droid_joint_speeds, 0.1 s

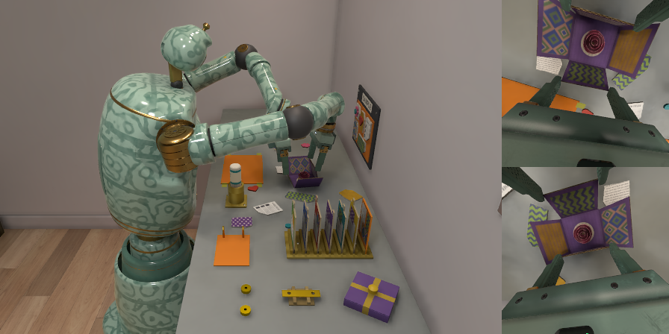R joints 117 10 -109 65 -96 104 -155, 580 -54 77, -19 2 -98, 12 99 0, 86. L joints 130 2 -114 99 127 -75 104, 469 -41 72, 11 -2 -99, -12 -99 0, 87. Torso joints 193. Base. Camera 72 -1186 713, 21 86 -47, 97 -24 -1

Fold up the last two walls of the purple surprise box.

[-0.03, 0.02, 0.02, 0.04, 0.03, -0.01, 0.02, 0.28, 0.09, 0.00, -0.08, 0.09, -0.48, 0.18, 0.21, 0.24, 0.000, 0.000, 0.000, 0.00]
